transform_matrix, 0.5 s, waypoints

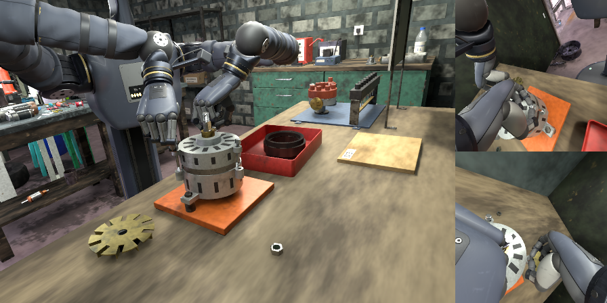R 496 -110 141, 0 0 -100, 85 -53 0, 0, tips 15 35 106, 18 57 108, 6 45 63, -10 42 56, -22 42 51. L 465 14 141, -1 0 -100, 30 95 0, 1, tips 18 -35 106, 18 -57 108, 7 -45 62, -10 -43 56, -22 -42 51. Camera 1002 -344 345, -75 55 -37, 62 78 -9
right matrix: 0.529 0.849 0.001 0.496 0.849 -0.529 0.001 -0.110 0.002 0.000 -1.000 0.141; gripper: 0.000; thumb: 0.015 0.035 0.106; index: 0.018 0.057 0.108; middle: 0.006 0.045 0.063; ring: -0.010 0.042 0.056; little: -0.022 0.042 0.051
left matrix: -0.953 0.303 -0.007 0.465 0.303 0.953 0.004 0.014 0.008 0.002 -1.000 0.141; gripper: 0.001; thumb: 0.018 -0.035 0.106; index: 0.018 -0.057 0.108; middle: 0.007 -0.045 0.062; ring: -0.010 -0.043 0.056; little: -0.022 -0.042 0.051

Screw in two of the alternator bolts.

right matrix: -0.319 0.948 0.003 0.498 0.948 0.319 0.001 -0.110 0.000 0.004 -1.000 0.140; gripper: 0.005; thumb: 0.017 0.033 0.106; index: 0.018 0.062 0.108; middle: 0.006 0.045 0.069; ring: -0.010 0.039 0.059; little: -0.021 0.040 0.056
left matrix: -0.844 -0.537 -0.002 0.465 -0.537 0.844 0.000 0.017 0.002 0.001 -1.000 0.141; gripper: 0.006; thumb: 0.018 -0.032 0.106; index: 0.018 -0.061 0.108; ring: -0.011 -0.043 0.055; little: -0.022 -0.041 0.051
